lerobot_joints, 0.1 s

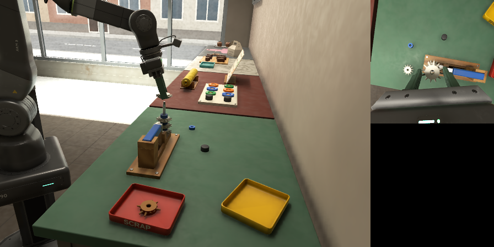R joints -74 17 88 -3 58 12, 268 437 1030, 13 26 -96, 89 -46 0, 54. Torso joints 377. Base. Camera 1022 42 1277, -78 50 -38, 53 85 4
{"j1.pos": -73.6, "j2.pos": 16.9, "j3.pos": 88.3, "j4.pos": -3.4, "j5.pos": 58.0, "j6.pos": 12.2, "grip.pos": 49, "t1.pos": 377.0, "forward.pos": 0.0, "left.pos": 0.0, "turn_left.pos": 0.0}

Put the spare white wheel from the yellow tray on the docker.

{"j1.pos": -73.7, "j2.pos": 17.3, "j3.pos": 89.1, "j4.pos": -3.5, "j5.pos": 56.8, "j6.pos": 12.4, "grip.pos": 44, "t1.pos": 376.9, "forward.pos": 0.0, "left.pos": 0.0, "turn_left.pos": 0.0}
